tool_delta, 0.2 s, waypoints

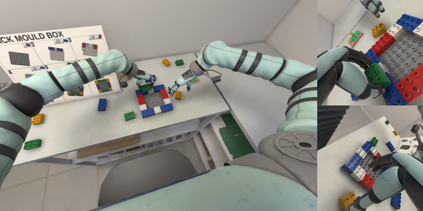R 118 442 324, 0 100 0, -95 0 -30, 78, tips 13 -6 105, 20 84 105, 5 85 105. L -49 475 373, 0 100 -1, -94 0 -33, 41, tips 14 -14 104, 20 -68 105, 6 -68 105. Base. Head -15 53. Camera 529, 3 87 48, 100 -4 0

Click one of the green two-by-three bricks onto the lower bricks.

R500500500500500500501t500500500i500500500m500501500 L501501503500500503485t502469490i499517497m499515496 B500500500
